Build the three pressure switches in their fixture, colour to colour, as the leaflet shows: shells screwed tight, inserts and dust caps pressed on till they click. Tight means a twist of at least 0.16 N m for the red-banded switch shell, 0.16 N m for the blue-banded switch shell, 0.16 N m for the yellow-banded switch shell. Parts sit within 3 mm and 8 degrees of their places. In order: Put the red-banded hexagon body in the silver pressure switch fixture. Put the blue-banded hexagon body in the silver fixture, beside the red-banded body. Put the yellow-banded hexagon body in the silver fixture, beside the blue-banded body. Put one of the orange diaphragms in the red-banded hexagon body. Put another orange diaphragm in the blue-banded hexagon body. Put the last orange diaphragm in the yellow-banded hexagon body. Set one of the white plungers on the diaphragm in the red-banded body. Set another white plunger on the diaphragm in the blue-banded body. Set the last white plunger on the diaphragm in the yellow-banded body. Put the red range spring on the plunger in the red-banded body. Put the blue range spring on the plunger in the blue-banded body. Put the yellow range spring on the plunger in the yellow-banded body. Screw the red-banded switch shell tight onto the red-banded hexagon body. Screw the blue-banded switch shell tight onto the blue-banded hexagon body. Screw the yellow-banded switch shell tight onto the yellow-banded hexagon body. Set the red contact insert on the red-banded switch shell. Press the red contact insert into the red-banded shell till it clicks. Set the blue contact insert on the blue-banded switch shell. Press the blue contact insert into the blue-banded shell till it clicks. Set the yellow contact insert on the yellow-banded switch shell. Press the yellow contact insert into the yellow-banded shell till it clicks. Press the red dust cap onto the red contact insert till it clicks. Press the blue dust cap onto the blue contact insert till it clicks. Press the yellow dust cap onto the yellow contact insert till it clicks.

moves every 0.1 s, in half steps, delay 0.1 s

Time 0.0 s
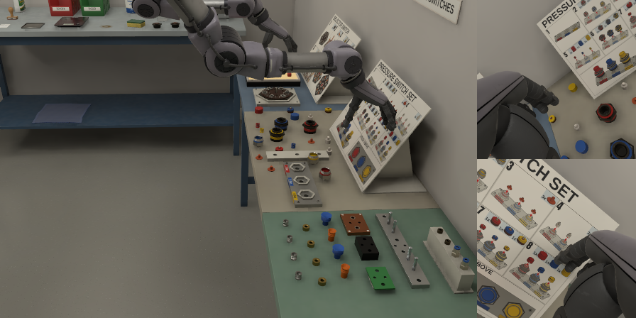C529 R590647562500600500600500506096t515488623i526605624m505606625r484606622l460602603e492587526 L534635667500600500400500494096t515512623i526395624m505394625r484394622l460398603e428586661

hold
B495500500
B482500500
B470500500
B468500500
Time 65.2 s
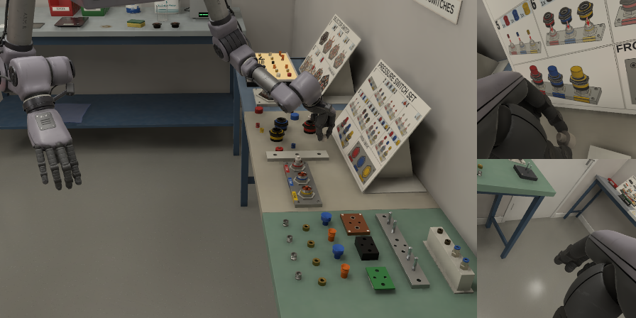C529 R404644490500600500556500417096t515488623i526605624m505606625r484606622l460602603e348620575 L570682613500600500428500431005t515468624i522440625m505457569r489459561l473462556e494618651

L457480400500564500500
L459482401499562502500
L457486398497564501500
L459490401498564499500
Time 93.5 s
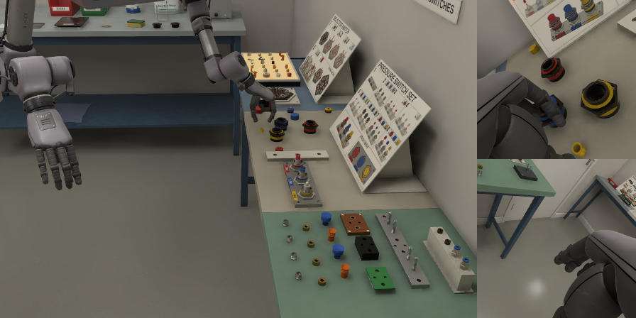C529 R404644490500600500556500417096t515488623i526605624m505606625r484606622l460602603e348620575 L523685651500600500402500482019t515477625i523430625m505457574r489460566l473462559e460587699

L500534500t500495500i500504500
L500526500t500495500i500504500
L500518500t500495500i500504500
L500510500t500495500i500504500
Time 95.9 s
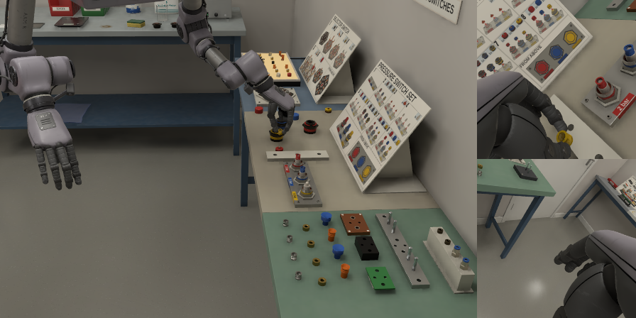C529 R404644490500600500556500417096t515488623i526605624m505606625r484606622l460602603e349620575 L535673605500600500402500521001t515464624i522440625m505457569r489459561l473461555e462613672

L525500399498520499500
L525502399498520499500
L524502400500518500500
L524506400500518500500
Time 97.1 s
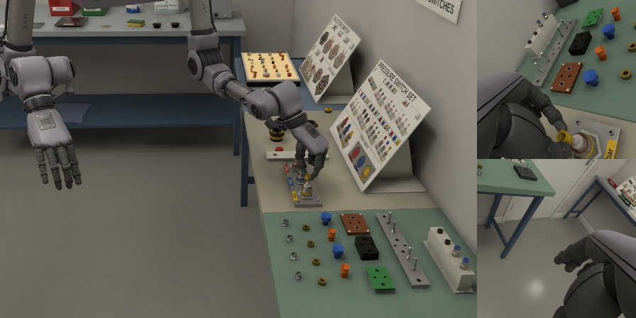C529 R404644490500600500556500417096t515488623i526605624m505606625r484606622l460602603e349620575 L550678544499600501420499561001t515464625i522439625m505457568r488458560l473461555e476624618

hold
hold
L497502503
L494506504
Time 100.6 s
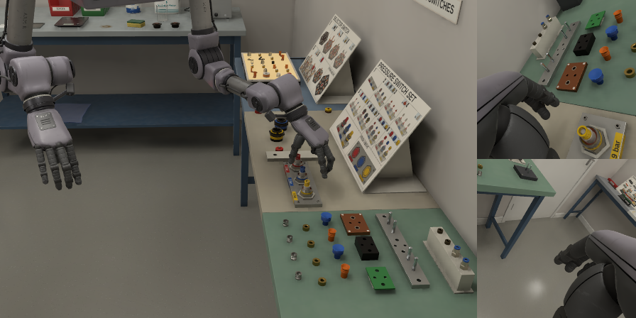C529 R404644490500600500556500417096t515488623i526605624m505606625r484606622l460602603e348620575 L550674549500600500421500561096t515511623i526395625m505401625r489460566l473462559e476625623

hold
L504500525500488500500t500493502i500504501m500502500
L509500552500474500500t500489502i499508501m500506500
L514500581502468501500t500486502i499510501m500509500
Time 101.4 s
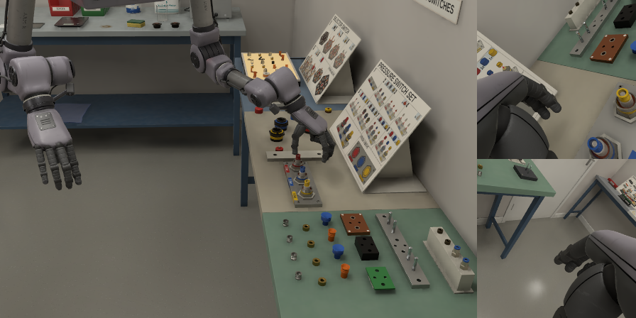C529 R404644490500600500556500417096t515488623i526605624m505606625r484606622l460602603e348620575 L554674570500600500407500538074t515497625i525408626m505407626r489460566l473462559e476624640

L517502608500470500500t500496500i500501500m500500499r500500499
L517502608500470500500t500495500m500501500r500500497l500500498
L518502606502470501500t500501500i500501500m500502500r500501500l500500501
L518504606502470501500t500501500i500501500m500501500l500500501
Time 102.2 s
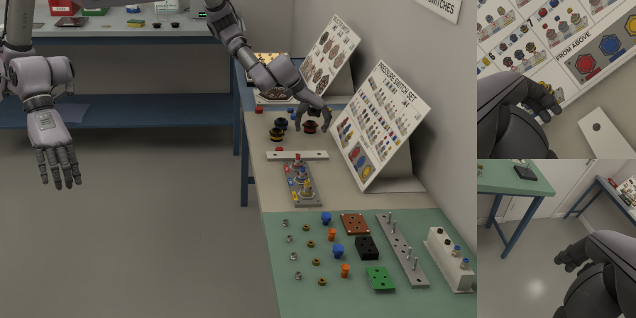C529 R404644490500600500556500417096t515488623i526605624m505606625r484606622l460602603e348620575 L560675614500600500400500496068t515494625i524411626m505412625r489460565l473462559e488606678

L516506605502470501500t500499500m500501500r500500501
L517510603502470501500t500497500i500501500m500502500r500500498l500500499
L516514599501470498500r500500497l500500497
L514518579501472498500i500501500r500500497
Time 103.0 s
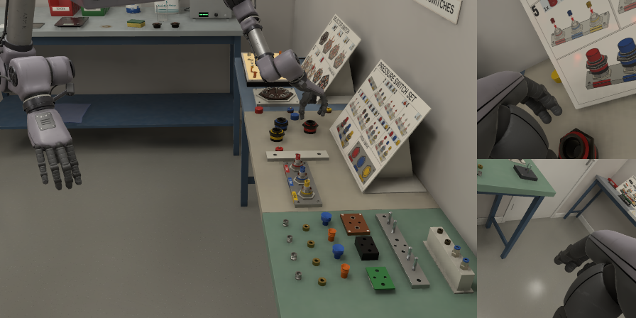C529 R404644490500600500556500417096t515488623i526605624m505606625r484606622l460602603e348620575 L567681653500600500411500454066t515493625i524412626m505412625r489460565l473463559e499587693

hold
L498514499t500501500i500501500m500502500
L498530499t500498500i500504500m500505500
L498536499
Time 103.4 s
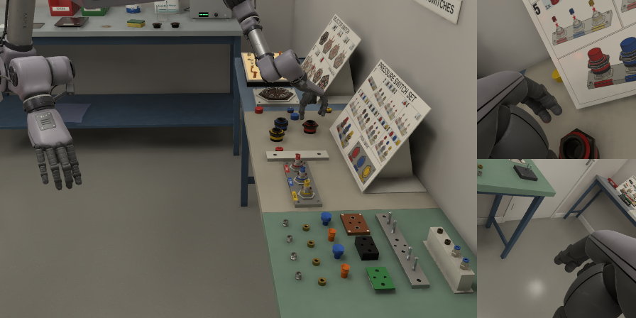C529 R404644490500600500556500417096t515488623i526605624m505606625r484606622l460602603e348620575 L567682653500600500411500454068t515494625i524412626m505412625r489460566l473462560e498588692

L500532500i500504500m500505500
L500526500t500498500i500504500m500505500
L498520499i500504500m500505500
L500512500t500498500i500505500m500505500
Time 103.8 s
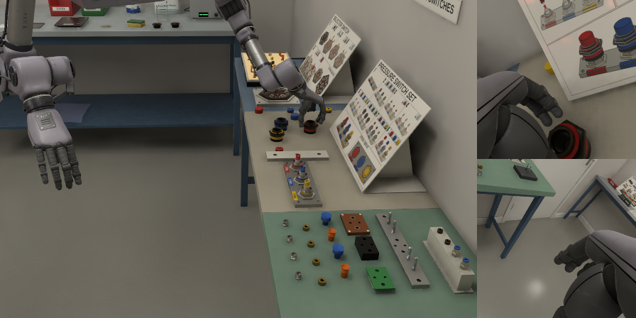C529 R404644490500600500556500417096t515488623i526605624m505606625r484606622l460602603e349620575 L566689653500600500411500454060t515492625i524417626m505418625r489460566l473462560e494595688

Lt500497500i500505500m500505500
L500500500i500505500m500505500
Lt500497500i500505500m500505500
Lt500497500i499505500m500505500
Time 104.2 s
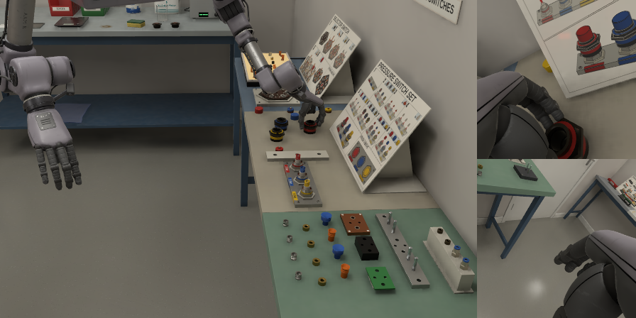C529 R404644490500600500556500417096t515488623i526605624m505606625r484606622l460602603e348620575 L566690653500600500411500454051t515490625i523422626m505424625r489460566l473462560e493597687

Lt500496500i499506500m500501500
Lt500501500i499506500m500499500
Lt500493499i500503499m500504499r500500499l500500499
L500498500t501482497i499507498m500509497r500500497l500500498
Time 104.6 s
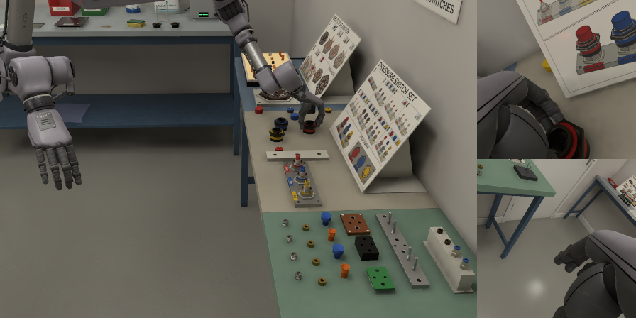C529 R404644490500600500556500417096t515488623i526605624m505606625r484606622l460602603e348620575 L566690653500600500411500454048t515490625i523427626m505426626r489460566l473462560e493597687

L499490497t502471495i499511497m500513496l500500497
L498472487500498500500t502473495i499512497r500500497
L494458470t502472495i499515497m500515496r500500497l500500498
L486454442500496500500l500500498
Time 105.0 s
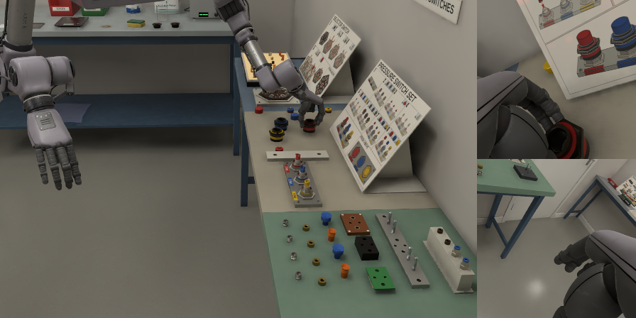C529 R404644490500600500556500417096t515488623i526605624m505606625r484606622l460602603e348620575 L566687652500600500412500453045t515487624i523427625m505428625r489460563l473462557e494595688

L478458418500496500500r500500497l500500498
L473466401500496500500
L473472397502496501500m500514495r500499497l500499498
L473476397501496503500
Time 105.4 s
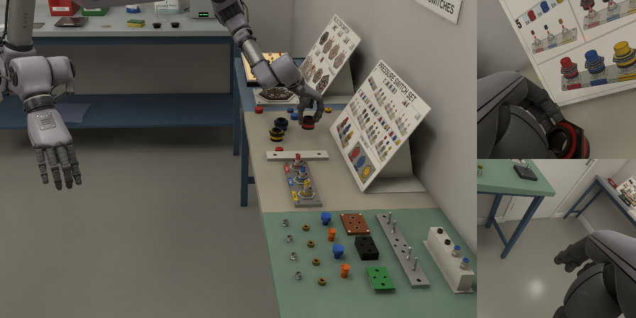C529 R404644490500600500556500417096t515488623i526605624m505606625r484606622l460602603e349620575 L563679639500600500413500451045t515488624i523428625m505428626r489460560l473462555e491601684

L473478395499496502500
L473482395500496500500r500499498l500499498
L473486397500496500500
L471490395500496500500
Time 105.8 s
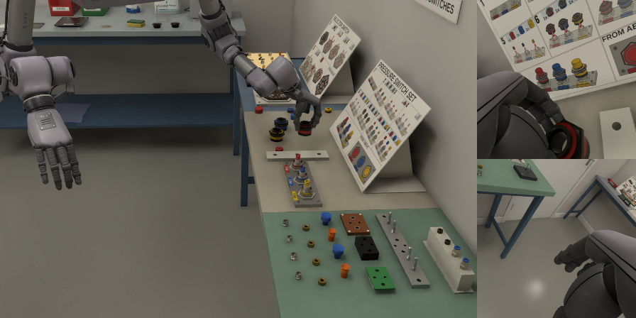C529 R404644490500600500556500417096t515488623i526605624m505606625r484606622l460602603e349620575 L557674617500600500414500449045t515488625i523428625m505428626r488459558l473461553e482616663

L471492395500496500500
L473496401500496500500
L477500414500496500500
L483508433498496499500
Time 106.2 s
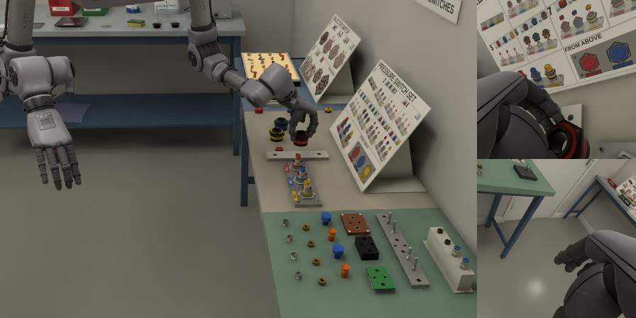C529 R404644490500600500556500417096t515488623i526605624m505606625r484606622l460602603e349620575 L551672594500600500416500446045t515488625i523428625m505428626r488458556l472461552e473625638

L489512458
L496508482
hold
L500500500
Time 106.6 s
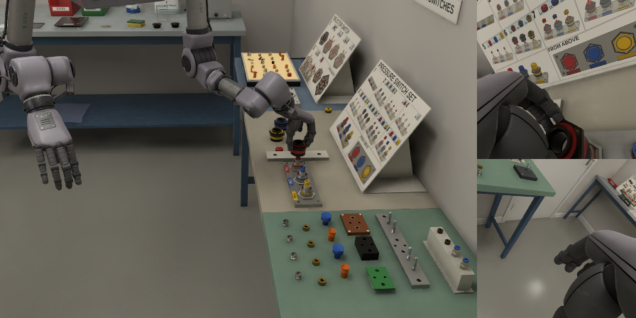C529 R404644490500600500556500417096t515488623i526605624m505606625r484606622l460602603e349620575 L548674581500600500417500444045t515488625i523428625m505428626r488458556l472461552e470625627

hold
L499502502
L502504505
L504508506
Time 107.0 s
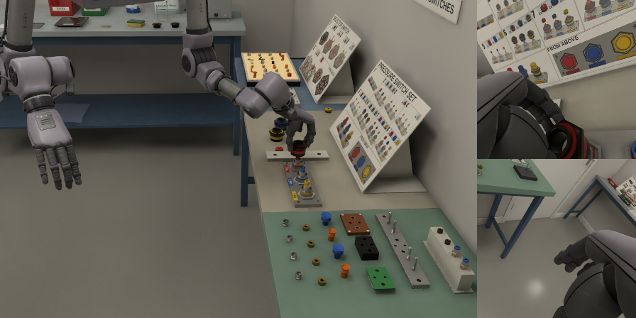C529 R404644490500600500556500417096t515488623i526605624m505606625r484606622l460602603e348620575 L548674581500600500417500444045t515488625i523428625m505428626r488458556l472461552e470625627

L503514503
L502518501
L500520500
L500518500
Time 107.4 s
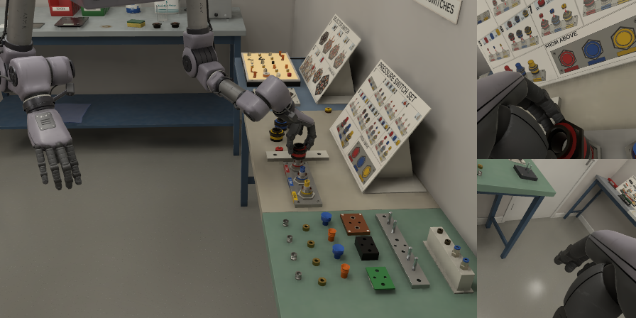C529 R404644490500600500556500417096t515488623i526605624m505606625r484606622l460602603e348620575 L548677582500600500417500444045t515488625i523428625m505428626r488458556l472461552e471625627

L500516500
L500516500
L500512500
L501508498
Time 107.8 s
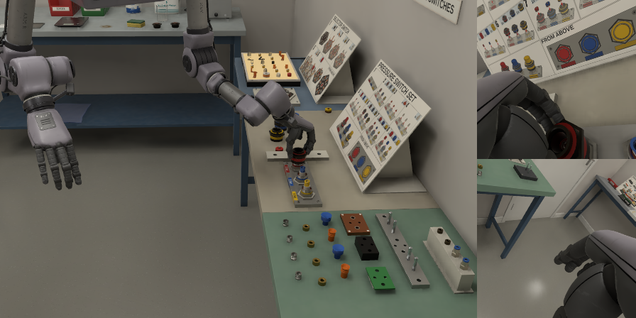C529 R404644490500600500556500417096t515488623i526605624m505606625r484606622l460602603e348620575 L548681582500600500417500444045t515488625i523428625m505428626r488458556l472461552e471625627

hold
L500500500
hold
hold
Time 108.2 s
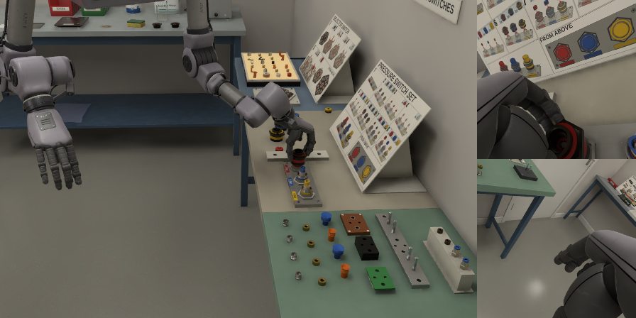C529 R404644490500600500556500417096t515488623i526605624m505606625r484606622l460602603e348620575 L548682582500600500417500444045t515488625i523428625m505429625r488458556l472461552e471625627

L501500498500514500500
L499500497500534500500
L499500497500566500500
L499502497500594500500t503471494r500499499l500499499
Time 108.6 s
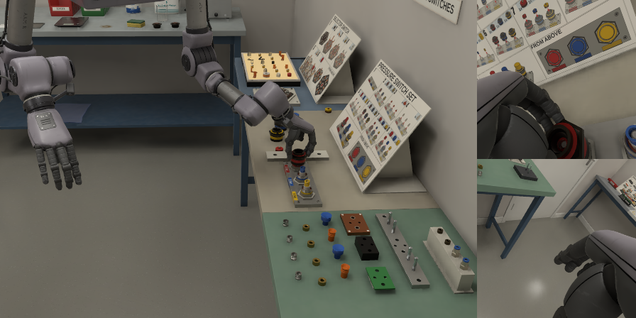C529 R404644490500600500556500417096t515488623i526605624m505606625r484606622l460602603e348620575 L548682582500600500409500459045t515488625i523428626m505428625r488458556l472461552e470625630

L499502497500608500500
L499500497499612502500
L496500499497612501500
L496500499497610501500
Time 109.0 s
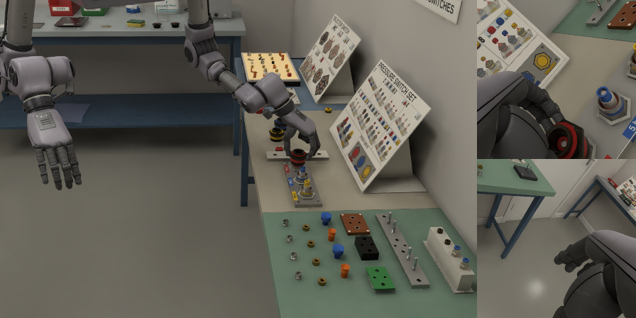C529 R404644490500600500556500417096t515488623i526605624m505606625r484606622l460602603e348620575 L548682581500600501404499527045t516488624i523428626m505428625r488457555l472460551e470623647

L496500501497608501500
L496502501499610502500
L497502501499612502500
L497502503499610502500
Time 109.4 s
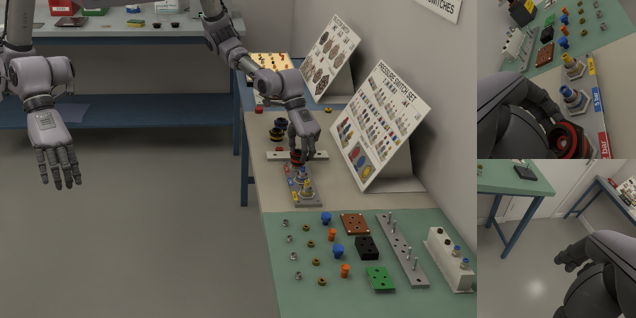C529 R404644490500600500556500417096t515488623i526605624m505606625r484606622l460602603e348620575 L548682580501600501462500593045t516487624i523427626m505428625r488457555l472460551e486616662

L497500503499612502500
L496500505501610503500
L498500506501610503500t501473495
L498500506501610503500
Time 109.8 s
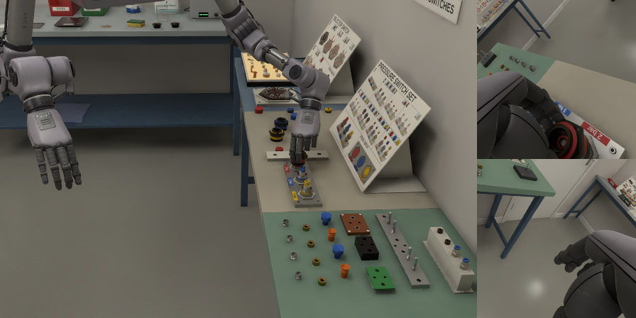C529 R404644490500600500556500417096t515488623i526605624m505606625r484606622l460602603e348620575 L547682580502600500542500591045t516487624i523427626m505428625r488457555l472460551e505611659

L500500506503612503500
L500502506504612501500
L502502505504612501500
L502500505504604501500
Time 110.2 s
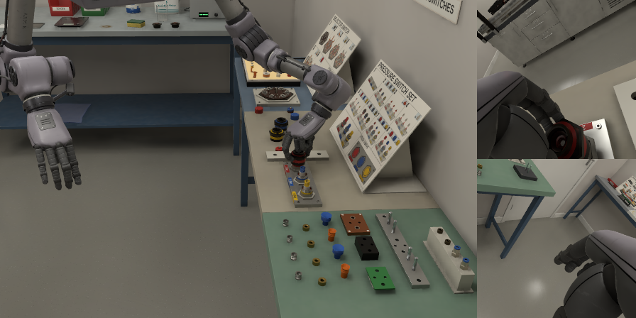C529 R404644490500600500556500417096t515488623i526605624m505606625r484606622l460602603e349620575 L546682581501600498595500531045t516487624i523427626m505428625r488457555l472460551e511613638

L503498503504564501500
L501500503503522499500
hold
L502500501503500499500
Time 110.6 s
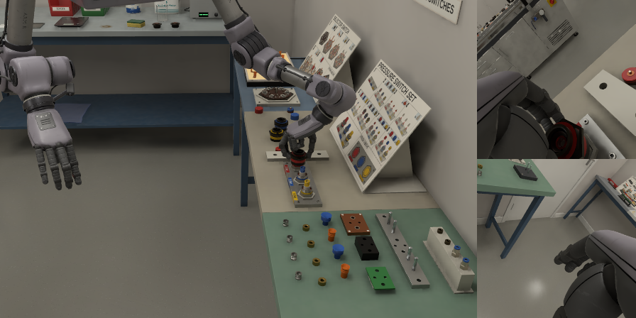C529 R404644490500600500556500417096t515488623i526605624m505606625r484606622l460602603e349620575 L546682581500600498600500493045t516487624i523427626m505428625r488457555l472460551e510615623

L504500501t501479497i499511498m500511497
L506500502t500493499i500504499m500504499
L508498501t500501500i500499500m500499500
L508498501
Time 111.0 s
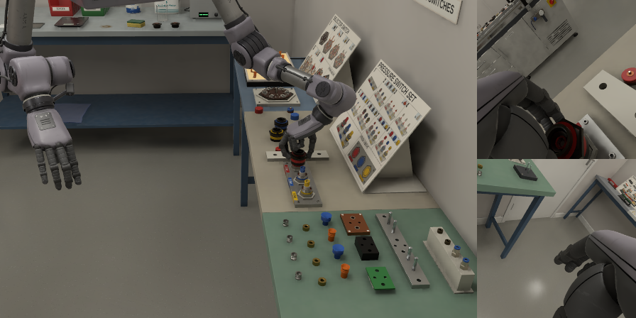C529 R404644490500600500556500417096t515488623i526605624m505606625r484606622l460602603e348620575 L546682581499600499600500493046t516487624i523426626m505427626r488457555l472460551e510615623

L506500502501502498500t500501500
L504500501t500501500i500501500m500501500
L502500501500492500500t500503500i500498500m500498500
L502498501500456500500t500506500i501492500m500492500r500501503l500501502
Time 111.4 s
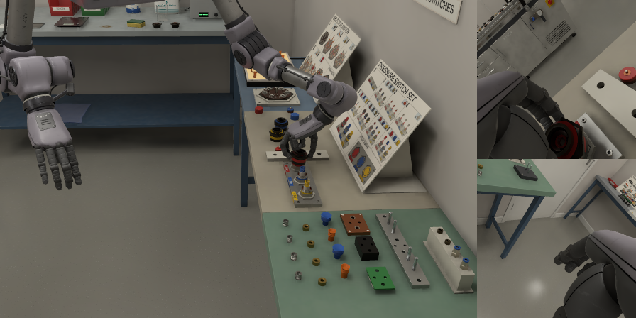C529 R404644490500600500556500417096t515488623i526605624m505606625r484606622l460602603e348620575 L547682581500600499600500493049t516489624i523424626m505425626r488457555l472460551e511614622

L501498503501418498500t500507500i501488499m500487499r500503506l500501504
L501496504500400500500t500503500i501492500m500488499r500502508l500501504
L498496499499396502500t500499500i500497500m500492499r500502506l500501505
L498496499497394501500m500499500r500500505l500501504
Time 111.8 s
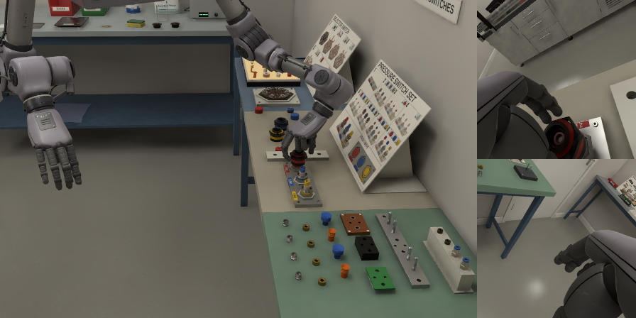C529 R404644490500600500556500417096t515488623i526605624m505606625r484606622l460602603e348620575 L548681581501600501587499550067t516495624i524413625m505412625r489460562l473461555e512613638

L497498501497396501500t499497500i500501500m500503500l500501504
L497498501497394501500r500500502
L498500499498396499500m500503500
L498500499498396499500
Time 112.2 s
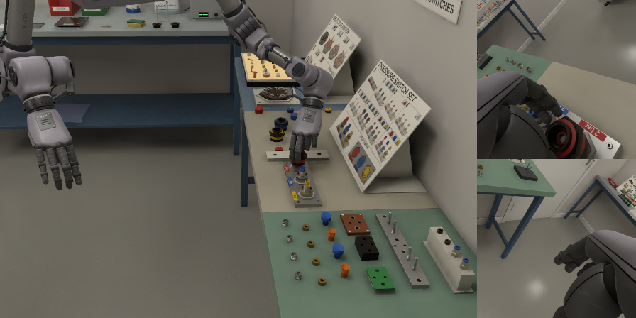C529 R404644490500600500556500417096t515488623i526605624m505606625r484606622l460602603e348620575 L548681581500600502527498596063t515492624i524414626m505414625r489460566l473462559e507610659

L498500499496394499500
L498500499497396497500
L499500497499396497500
L499500497501396498500
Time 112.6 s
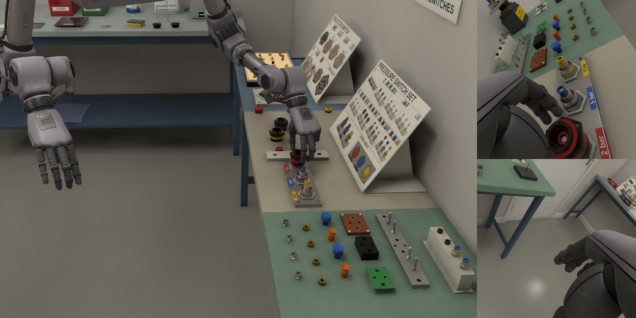C529 R404644490500600500556500417096t515488623i526605624m505606625r484606622l460602603e348620575 L547681581499600500452499588062t515492624i524414626m505415625r489460566l473462559e489614665

L501500498501396498500
L500500500501394498500
L498500499501394496500
L499500497503396497500
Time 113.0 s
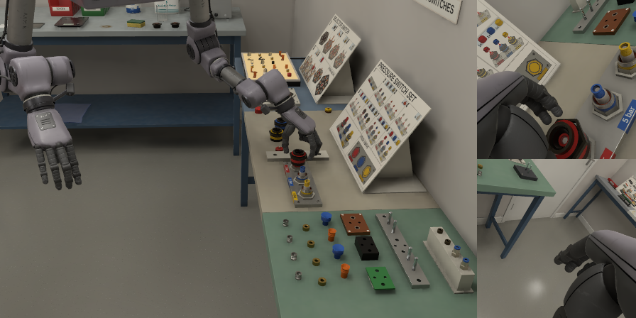C529 R404644490500600500556500417096t515488623i526605624m505606625r484606622l460602603e349620575 L547681581499600499405499530062t515492624i524414626m505415625r489460566l473462559e472622652

L499500497503396499500
L501500498503396499500
L501500498503394499500
L501498498502394501500
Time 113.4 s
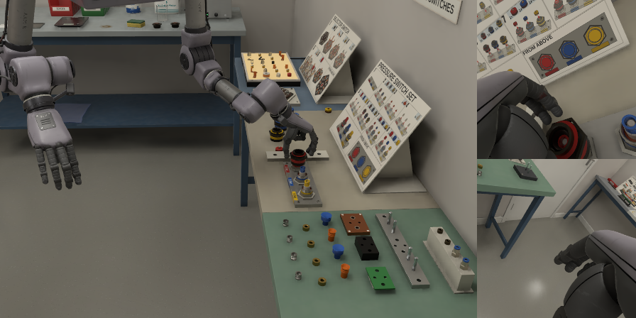C529 R404644490500600500556500417096t515488623i526605624m505606625r484606622l460602603e349620575 L547681581499600499411499455062t515492624i524414626m505415625r489460566l473462559e468625633

L500498500502402501500
L500498500503438499500
hold
hold
